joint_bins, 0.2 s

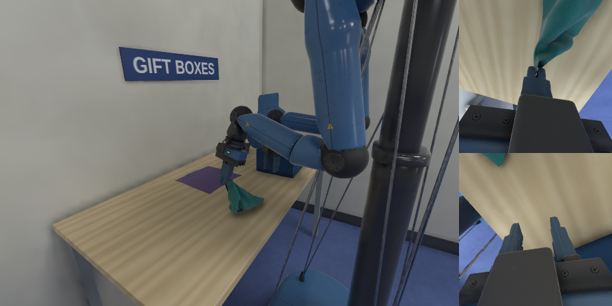R joints -26 -17 118 3 -97 -44, 308 -87 103, 3 8 -100, 95 -32 0, 44. L joints -13 -20 127 -13 -96 -84, 351 205 153, 23 17 -96, -97 9 -22, 2. Torso joints 797. Base. Camera -65 743 471, 56 -77 -31, -82 -57 -4

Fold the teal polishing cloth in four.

128 128 128 128 128 128 120 122 136 137 116 119 127 0 128 128 128 128
